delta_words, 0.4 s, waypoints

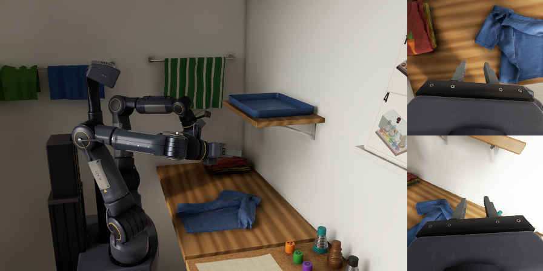R 98 416 1235, 84 27 48, 54 -33 -77, 40. L -14 519 1594, 36 93 8, -2 10 -100, 41. Base. Camera 729, 0 27 96, 100 1 0

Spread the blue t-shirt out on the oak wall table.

R right 36 down 6 near 8 tipaway 17 cw 7 L right 0 B500500500
